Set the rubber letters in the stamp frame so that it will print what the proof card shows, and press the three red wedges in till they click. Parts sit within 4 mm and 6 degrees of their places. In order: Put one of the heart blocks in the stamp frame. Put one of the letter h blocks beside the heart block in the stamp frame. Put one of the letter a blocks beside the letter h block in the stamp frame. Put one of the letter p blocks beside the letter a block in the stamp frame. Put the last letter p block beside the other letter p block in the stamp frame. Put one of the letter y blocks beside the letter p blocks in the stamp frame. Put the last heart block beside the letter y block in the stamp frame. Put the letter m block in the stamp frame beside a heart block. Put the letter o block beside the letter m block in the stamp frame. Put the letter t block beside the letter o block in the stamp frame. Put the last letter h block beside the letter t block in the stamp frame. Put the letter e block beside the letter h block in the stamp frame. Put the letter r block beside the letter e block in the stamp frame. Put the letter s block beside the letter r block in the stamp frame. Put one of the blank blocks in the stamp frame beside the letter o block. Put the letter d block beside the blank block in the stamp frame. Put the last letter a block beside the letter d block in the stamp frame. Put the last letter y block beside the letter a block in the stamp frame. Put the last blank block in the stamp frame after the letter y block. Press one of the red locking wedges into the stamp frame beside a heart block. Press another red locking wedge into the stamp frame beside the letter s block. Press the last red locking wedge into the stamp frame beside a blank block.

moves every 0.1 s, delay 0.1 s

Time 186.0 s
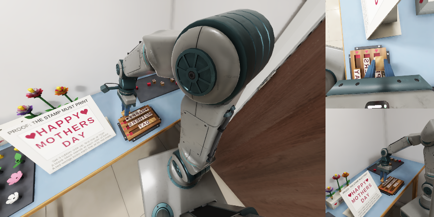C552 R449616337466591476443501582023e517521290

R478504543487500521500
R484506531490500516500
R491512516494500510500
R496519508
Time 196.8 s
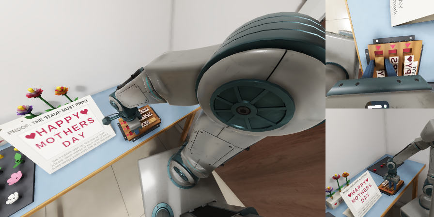C552 R466627313500600500443500582032e526519271

R500476501
R499481508500499500500
R498488517500498500500
R496495531500496500500
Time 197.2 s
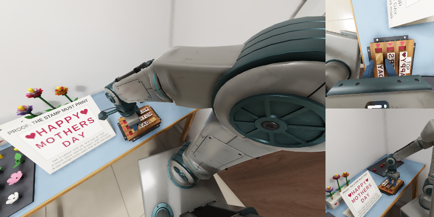C552 R466619315500600500442500582032e528519270

R494498542500494500500
R492501553500493500500
R491501559500492500500
R491500562500492500500
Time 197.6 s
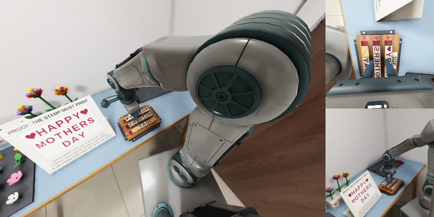C552 R463618333500600499436500577032e518519281

R491500562501492500500
R491500562501492500500
R491500562501492501500
R491500562500492501500
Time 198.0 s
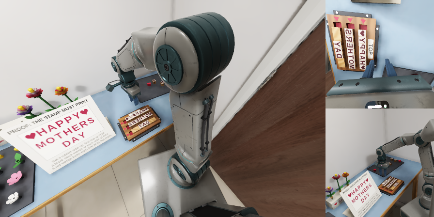C552 R459618358500600499428501569032e508524298

R491501562501492500500e477520541
R490501561501492500500e478522540
R491501557501493500500
R494504547500494501500
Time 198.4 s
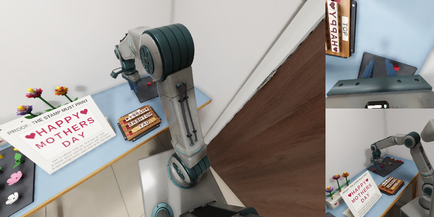C552 R456618382500600500420501561032e500533315

R495507534500496501500
R496509519501497500500
R498509509
R500507502
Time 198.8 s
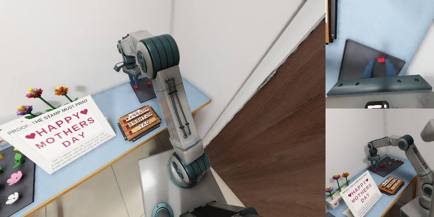C552 R454621395500600500417501556032e497538322

R500504500
R500502500
hold
hold
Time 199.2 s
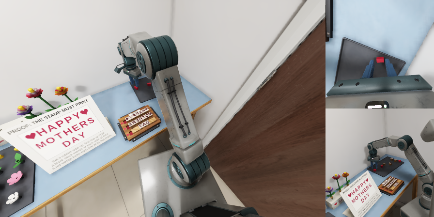C552 R454623395500600500417500556032e497539323

hold
R500505500
R499510500
R499513500
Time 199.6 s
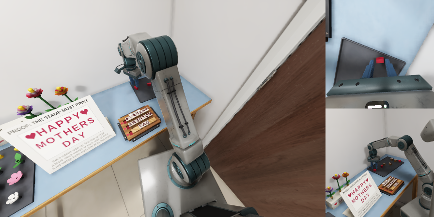C552 R454625395500600500417500556032e496539323

R500512500
R500510500
R500507500
hold
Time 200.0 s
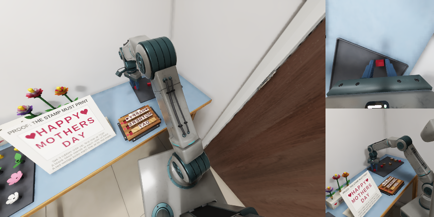C552 R453629395500600500417500556032e496540324

hold
R500500500500500501468
hold
hold
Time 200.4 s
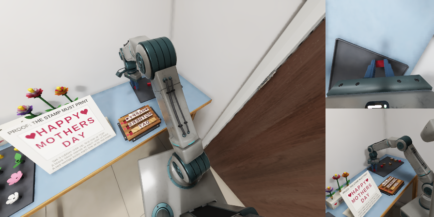C552 R453629395499600500417500556023e496540324

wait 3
R501494500
R501487500
R500479500
R500475499
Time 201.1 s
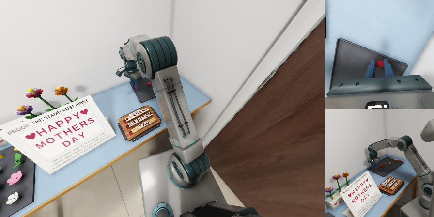C552 R454626395499600500417499556023e497539323

R499475493500501499500
R499479483500503499500
R497488469500505500500
R497495457500507500500
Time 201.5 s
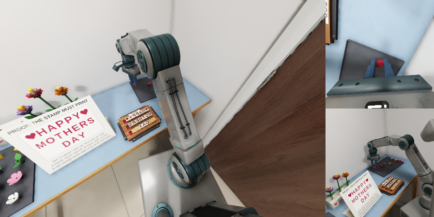C552 R453617391500600500419500558023e499534317

R496499446499508500500
R495500440499509500500
R495500437499509500500
R495499437499509500500
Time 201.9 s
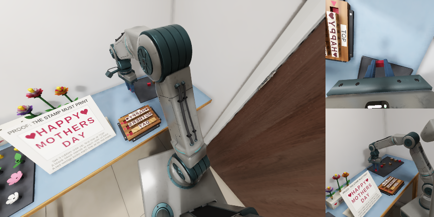C552 R451616369500600500426500567023e503526302

R495499437500509499500
R495499438500510499500
R495500439499509500500
R496500443499509500500
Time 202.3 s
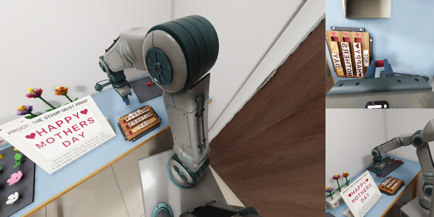C552 R449616344500600501436500576023e510521288

R497502453499507500500
R497504465500505500500
R498509480499503500500
R499513490
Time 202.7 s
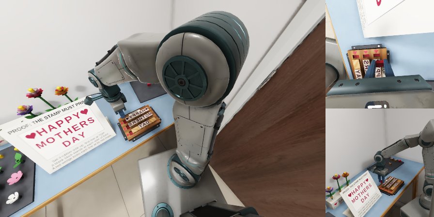C552 R448617326500600500443499582023e514520282

R500514498
R500513500500500500500
R500509500
R500505500
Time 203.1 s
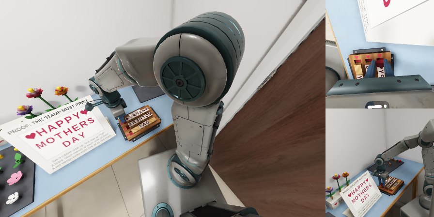C552 R448623325500600500443500582023e512520284

hold
hold
hold
R501503501
R502506502
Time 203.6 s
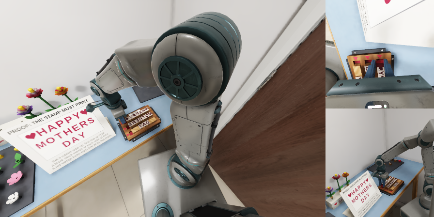C552 R448624325500600500443500582023e512520284

R502509502
R501509501
R500509500
R500509500
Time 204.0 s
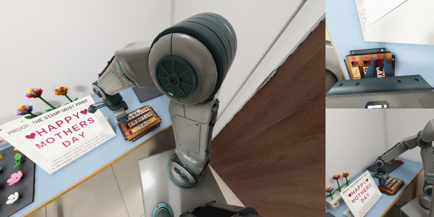C552 R448627325500600500443500582023e510521285

R500508500
R500510500
hold
hold
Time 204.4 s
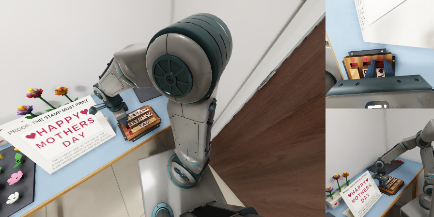C552 R448628325500600500443500582023e509521286

R501505500
R501501500500500500510
R501500500500500500509
hold
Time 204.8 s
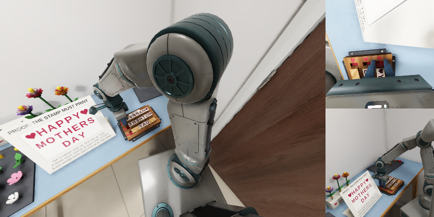C552 R448628325500600500443500582033e510521285

R500499500
hold
hold
R500494500
R500487501500501500500
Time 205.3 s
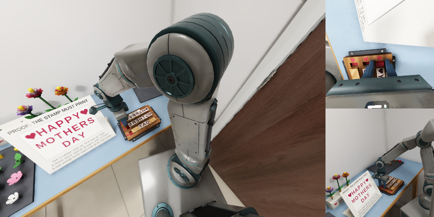C552 R448627325500600500443500582032e511521285

R502479508500505500500
R505477517500511500500
R510482530500521500500
R514489542500529500500
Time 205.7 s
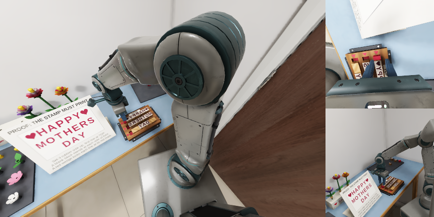C552 R450619332500600500456499590032e513520284

R517496553499536499500
R519499558499540499500
R520500561500542500500e485508523
R521500562501543500500
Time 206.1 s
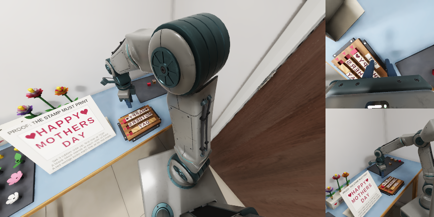C552 R458618354500600499509501600032e509522293

R520500561501542500500
R521501562500542500500
R521500561500542500500
R520501561500543499500
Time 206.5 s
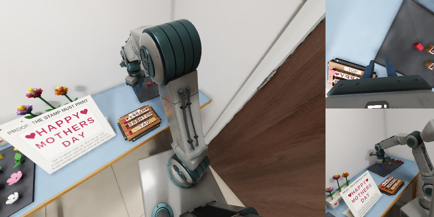C552 R466618379500600499563501577032e502528305

R520500560500542499500
R519501557500539500500
R516504546501531500500
R511508533501523500500
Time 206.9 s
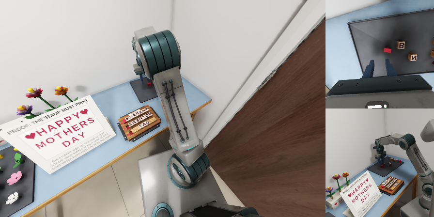C552 R474618401500600499594500534032e497537320

R505510519501513500500
R504510510500507500500
R501507503
R500504500
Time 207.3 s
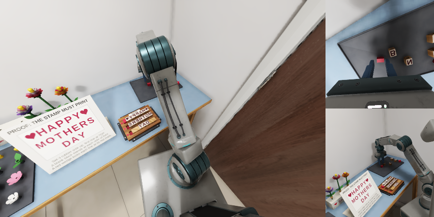C552 R475622407500600499598500521032e496540325

hold
hold
R500500500
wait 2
R501505500
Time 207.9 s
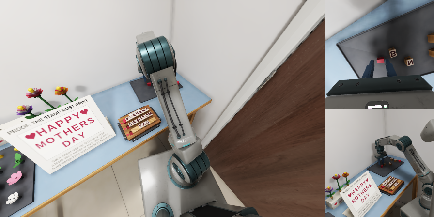C552 R475623406500600500598500521032e496540324

R502510500
R502513500
R501512500
R500510500
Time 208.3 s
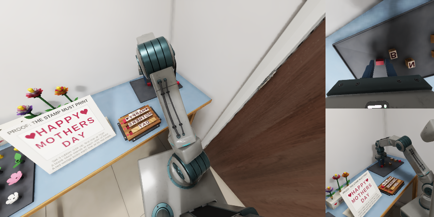C552 R476627406500600500598500521032e495541325

R500507500
R500503500
R500501500
hold
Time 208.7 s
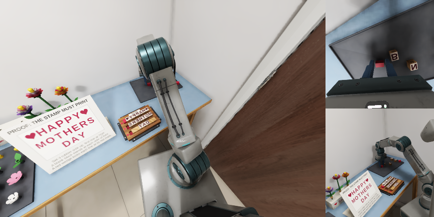C552 R476629406500600500598500521032e495541326

R500500500501500500468
hold
R500500500500500500500
R500500500
hold
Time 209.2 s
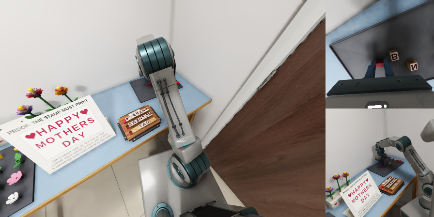C552 R476629406500600500598500521023e495541326

hold
R500494500
R500487500
R500479500
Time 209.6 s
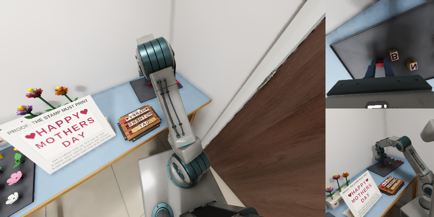C552 R476627406500600500598500521023e495541325

R500475498500499500500
R498476492500495500500
R496480482500489500500
R492489467500479500500
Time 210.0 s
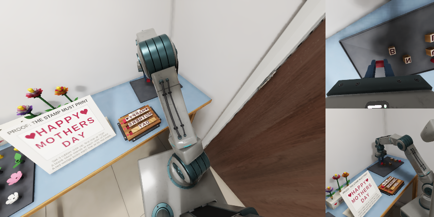C552 R475618403500600500596500528023e497537321

R489495453500471500500
R486499442500464500500
R484500435500460500500
R483500432500458500500
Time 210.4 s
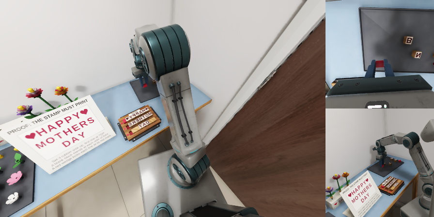C552 R470617382500600501573500569023e503528306

R483499432499457500500
R483499433499457500500
R484500433499458500500
R484500432500458500500
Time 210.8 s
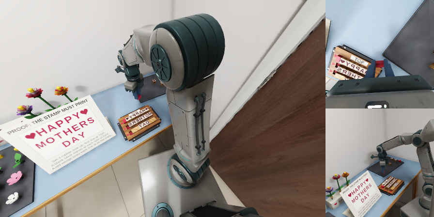C552 R463616354500600500521500598023e512521291

R484500432500458500500
R484499434500459500500
R485500438499461500500
R488502450499468500500
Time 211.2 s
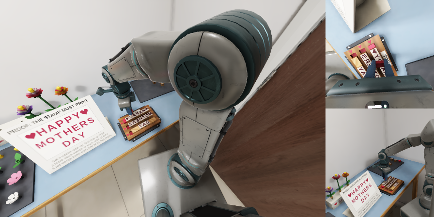C552 R456616328500600501464499593023e519519279

R491504463499477500500
R494509479499487500500
R497513489500494500500
R499515497500498500500
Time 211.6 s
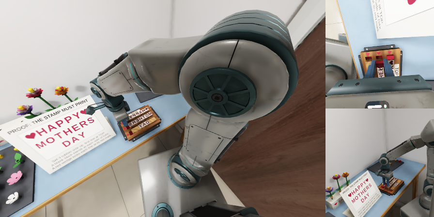C552 R454620317500600500444500583023e520519277

R500512499
R500508501
R500505500
hold
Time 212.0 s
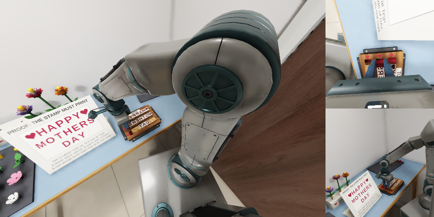C552 R454624317500600500443500582023e518519278

R500501500
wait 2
R500503500
R500505500
R500508500
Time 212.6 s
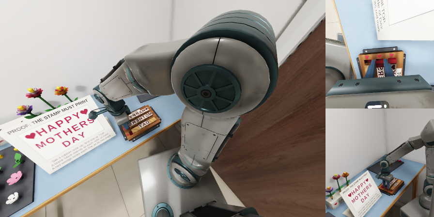C552 R454625317500600500443500582023e517519279

R500509500
R500509500
R500509500
R500508500
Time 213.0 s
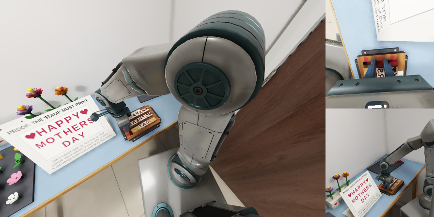C552 R453628317500600500443500582023e516519280

R501510500
R500510500
hold
hold
R500505500
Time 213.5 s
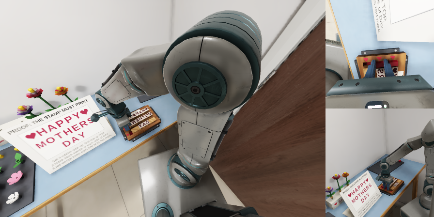C552 R453628317500600501443499582023e515520280

R500502500499500500510
R500501500499500500509
hold
hold
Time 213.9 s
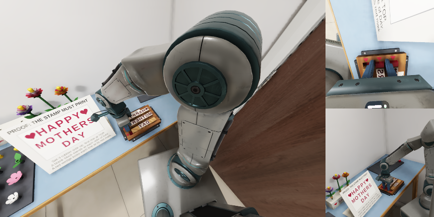C552 R453628317500600500443500582032e516519280

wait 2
R501493500
R501486501500501500500
R505479507501504500500
R511477515500509500500
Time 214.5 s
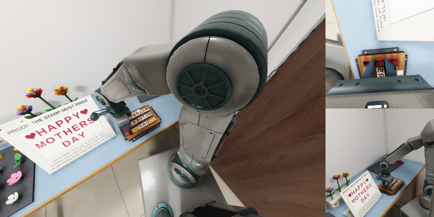C552 R454625317500600500444500583032e518519278

R521481527500517500500
R530489537500524500500
R537496546500529500500
R541498551500532500500
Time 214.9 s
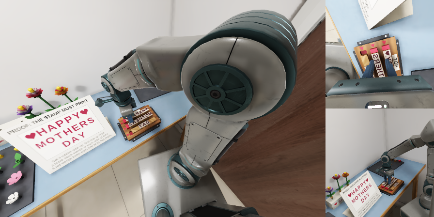C552 R463618329500600500467500594032e522519278

R543500554500534500500
R543501554500535499500
R543501554500535499500
R543500553500534499500
